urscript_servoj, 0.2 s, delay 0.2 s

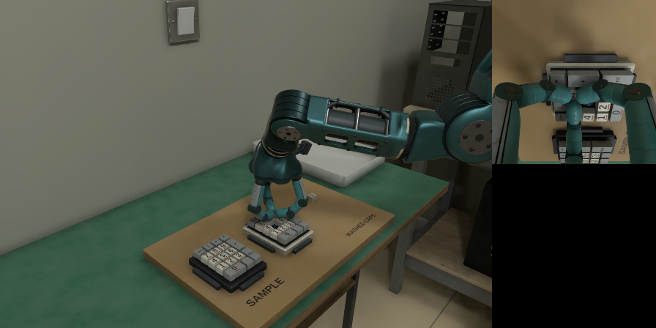R joints -8 18 80 -36 -81 -115, 517 -1 908, 0 0 -100, -55 84 0, 7, tips 0 -12 137, 10 6 137, -10 6 137. Torso joints 814. Base. Camera 362 683 1350, 27 -86 -43, -95 -30 0
servoj([-0.1465, 0.3147, 1.4037, -0.6349, -1.4175, -2.0048])
rq_move(242)
set_thumb([0.000, -0.012, 0.137])
set_index([0.010, 0.006, 0.137])
set_middle([-0.010, 0.006, 0.137])
set_torso([0.814])
set_base([0.000, 0.000, 0.0000])

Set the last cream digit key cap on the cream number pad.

servoj([-0.1462, 0.3158, 1.4224, -0.6330, -1.4345, -2.0186])
rq_move(206)
set_thumb([0.000, -0.022, 0.136])
set_index([0.020, 0.012, 0.137])
set_middle([-0.020, 0.012, 0.137])
set_base([0.000, 0.000, 0.0001])
